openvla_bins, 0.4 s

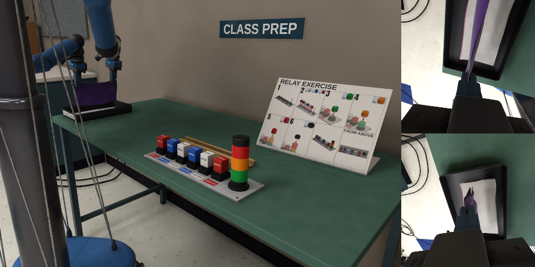R -504 -305 1721, -15 88 45, 68 42 -60, 3. L -652 -262 1584, -15 88 44, 67 42 -61, 2. Base. Camera 436, 1 -95 -31

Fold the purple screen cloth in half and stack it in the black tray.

128 128 128 128 128 128 11 128 128 128 128 128 128 7 152 160 128
